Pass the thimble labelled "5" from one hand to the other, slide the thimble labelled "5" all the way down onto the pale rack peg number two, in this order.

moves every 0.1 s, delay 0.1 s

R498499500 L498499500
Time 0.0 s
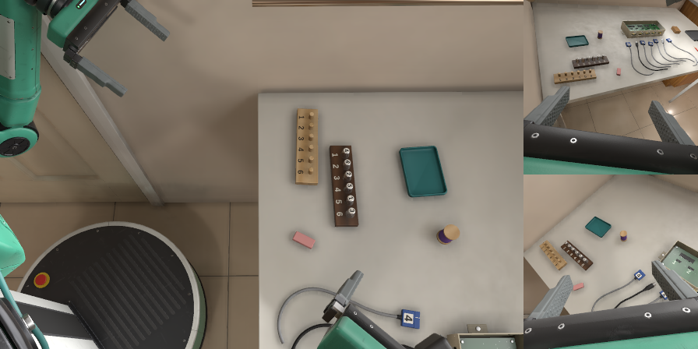C568 R540643265546568557577502436110e466661177 L455643355575553459454496411110e373694356

R499501503500499500500 L501498499
R499504506500497500500 L505497498501500501500
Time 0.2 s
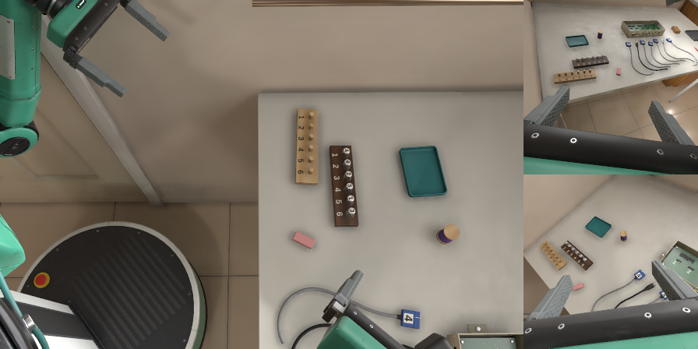C568 R540644265545568557577502436110e466661177 L455643355575553459455496411110e373694356

R500510513500494499500 L511496495502500503500
R501516521501490499500 L517494492503501505500
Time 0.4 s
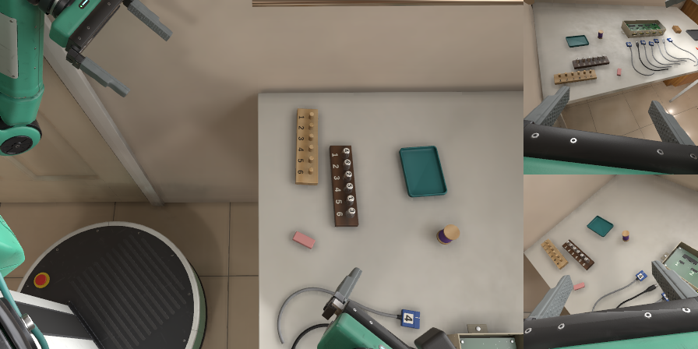C568 R540645267544568559579502439110e466661177 L457642354574554460455496411110e374694357

R501520525501487499500 L521495491504501506500
R501522527501486499500 L522497490504500506500
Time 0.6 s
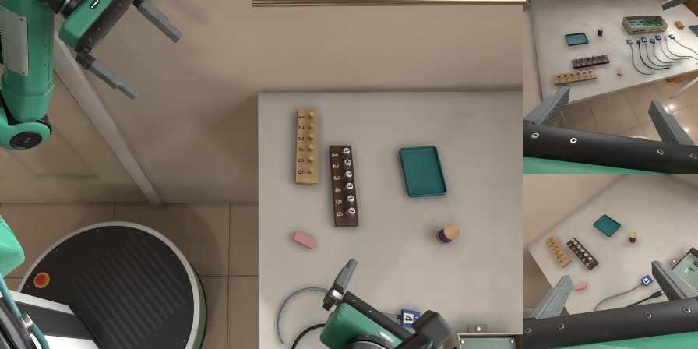C568 R540649272539568563584502446110e467662178 L462641352571558461454496411110e380692359

R500522527501487500500 L521500490504500505500
R500522527501487500500 L520503491504500504500
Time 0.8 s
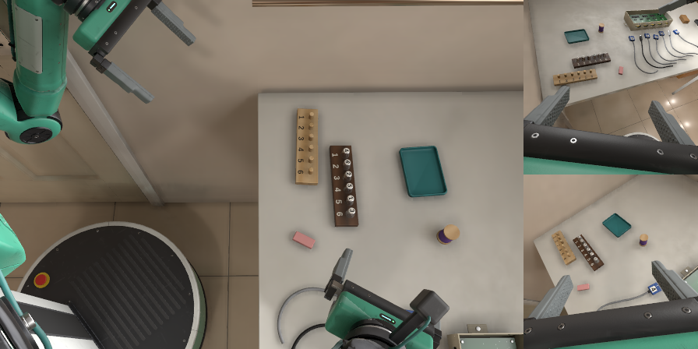C568 R541655278532567567589502455110e469662179 L467641350568563463454497411110e386689361

R500521528502486499500 L519506492504501504500
R500522528502486499500 L519509493503501504500
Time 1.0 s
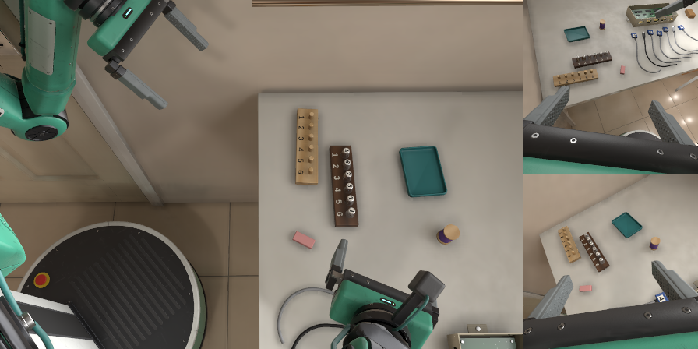C568 R541660284525566570593502465110e472662180 L472642348566566464454498411110e390687361

R500522527501486499500 L518512493503500504500
R500522527501486499460 L517516493503500504460
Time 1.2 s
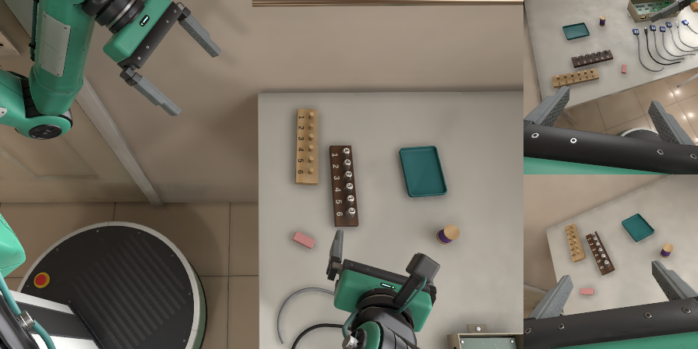C568 R541665290518565574597502475110e475662182 L476645346563569466453499412110e393686362

R500522526501487500460 L515519494502500504460
R500522526501487500460 L515522495502500503460
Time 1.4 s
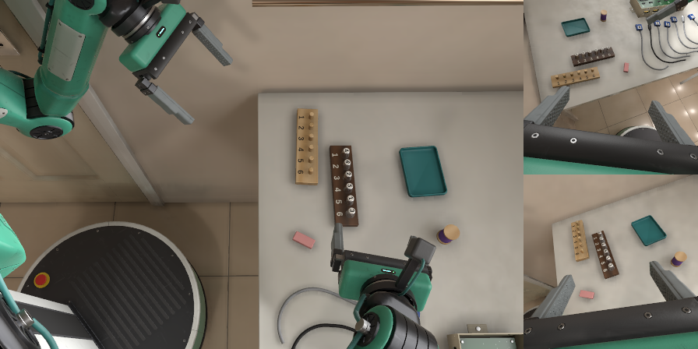C568 R542670296510565575599502485094e479662185 L481649345561572467453499412100e394686361

R500521527501486499500 L514525495502500502460e495502501
R500522527502486499500 L513528496502501502466
